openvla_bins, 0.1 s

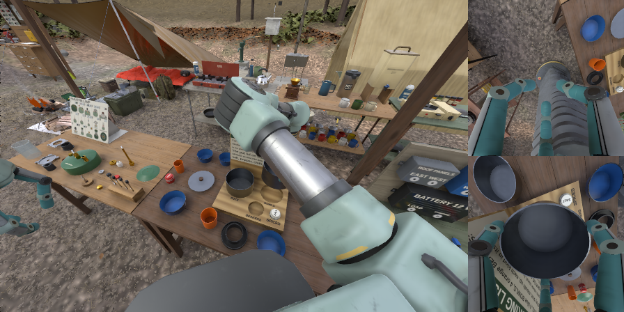R 198 38 676, 0 74 67, -94 23 -26, 138, tips 0 -78 147, 67 37 147, -67 36 147. L -403 117 306, 0 74 67, 26 -65 72, 40, tips 0 28 147, 24 -14 147, -24 -14 147. Base. Head -15 42. Camera 757, 0 -74 -67

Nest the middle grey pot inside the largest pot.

110 124 134 128 128 128 221 128 128 128 128 128 128 128 128 128 128 128 128 128 128 128 72 128 128 128 128 128 128 128 128 128 128 128 128 128 128
